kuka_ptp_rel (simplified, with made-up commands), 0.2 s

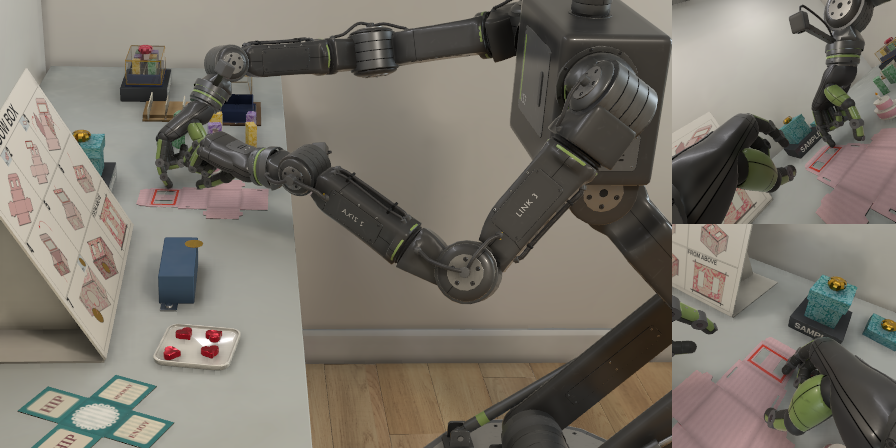R joints 72 26 -66 54 84 -55 18, 668 -124 841, -16 43 -89, 98 19 -8, 33, tips 15 13 125, 15 78 125, 6 44 74, -10 40 66, -22 39 60. L joints 35 10 -30 89 31 -33 -4, 640 -6 889, 57 -40 -72, -59 41 -70, 9, tips 15 -39 125, 21 -80 125, 6 -45 64, -10 -42 57, -21 -42 52. Torso joints 341. Base. Camera 570 1713 1576, -8 -91 -41, -100 8 4

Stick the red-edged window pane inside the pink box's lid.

R: PTP_REL {A1 -0.24, A2 1.67, A3 -0.34, A4 3.58, A5 -0.75, A6 -0.09, A7 2.41}
R: GRIP(32.7)
R: SET_index({index_x 0.1, index_y 0.9, index_z 0.0})
L: PTP_REL {A1 -5.16, A2 -2.68, A3 2.81, A4 7.53, A5 -15.34, A6 -2.71, A7 9.22}
L: GRIP(9.4)
SET_torso({t1 0.9})
